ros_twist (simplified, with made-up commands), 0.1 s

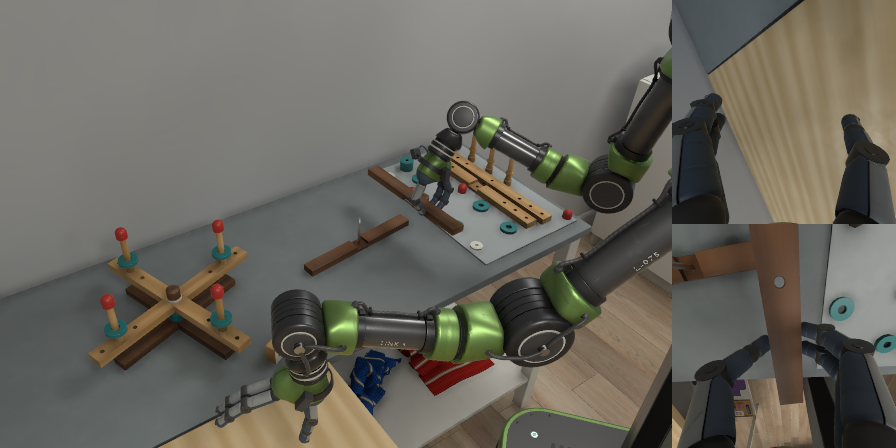R 530 -231 120, 2 -2 -100, -61 -79 1, 27, tips 0 -21 143, 12 23 146, -12 23 146. L 673 472 151, 49 21 -85, -78 -33 -53, 126, tips 0 75 145, 12 -74 147, -12 -74 147. Base. Camera 398 1017 1033, 22 -76 -62, -96 -29 1

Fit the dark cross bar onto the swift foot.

right_twist: {linear: {x: 0.208, y: 0.166, z: -0.003}, angular: {x: -0.10, y: -0.06, z: 0.11}}
right_gripper: {position: 0.013}
right_thumb: {thumb_x: 0.000, thumb_y: 0.000, thumb_z: 0.000}
right_index: {index_x: 0.000, index_y: 0.000, index_z: 0.000}
right_middle: {middle_x: 0.000, middle_y: 0.000, middle_z: 0.000}
left_twist: {linear: {x: 0.000, y: 0.000, z: 0.000}, angular: {x: 0.00, y: 0.00, z: 0.00}}
left_gripper: {position: 0.126}
left_thumb: {thumb_x: 0.000, thumb_y: 0.000, thumb_z: 0.000}
left_index: {index_x: 0.000, index_y: 0.000, index_z: 0.000}
left_middle: {middle_x: 0.000, middle_y: 0.000, middle_z: 0.000}
cmd_vel: {linear: {x: 0.000, y: 0.000}, angular: {z: 0.00}}
